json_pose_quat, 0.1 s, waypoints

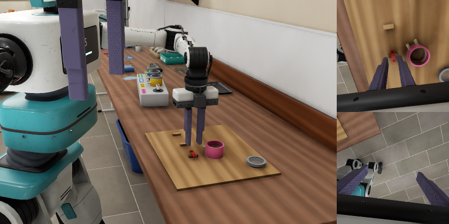R 357 -362 392, 0 0 -100, 0 -100 0, 128. L 428 141 67, 0 -1 -100, 87 50 0, 24. Base. Camera 575 -839 531, -21 91 -35, 97 23 1
{"right": {"position": [0.357, -0.362, 0.392], "rotation": [0.000, -1.000, 0.000, 0.000], "gripper": 0.128}, "left": {"position": [0.428, 0.141, 0.067], "rotation": [0.002, 0.500, 0.866, -0.002], "gripper": 0.024}, "base": [0.000, 0.000, 0.000]}

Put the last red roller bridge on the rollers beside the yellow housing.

{"right": {"position": [0.357, -0.361, 0.392]}, "left": {"position": [0.428, 0.141, 0.034]}}
